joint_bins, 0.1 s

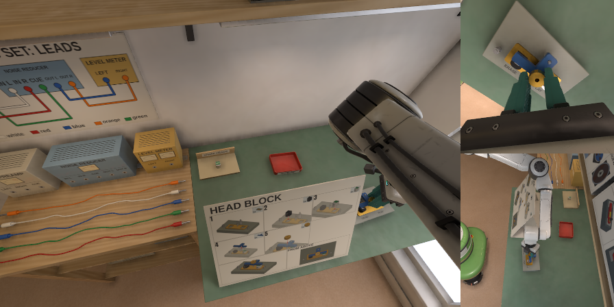R joints 10 78 122 77 -85 -57 33, 642 -369 69, 0 0 -100, 82 -57 0, 24. Torso joints 588. Base. Camera 514 177 680, 58 -14 -80, -24 -97 0

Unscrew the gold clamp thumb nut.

127 127 127 129 130 127 87 50 128 128 128 128
